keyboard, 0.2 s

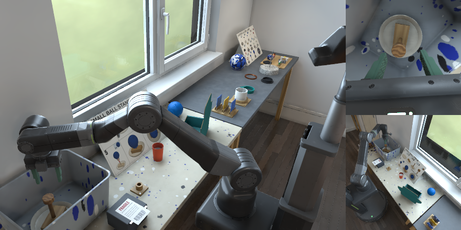R -435 761 770, -1 100 1, 98 0 17, 64. Base. Camera 976, 1 52 85, 100 -2 0

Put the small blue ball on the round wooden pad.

> d25 r29 w37 i1 q1
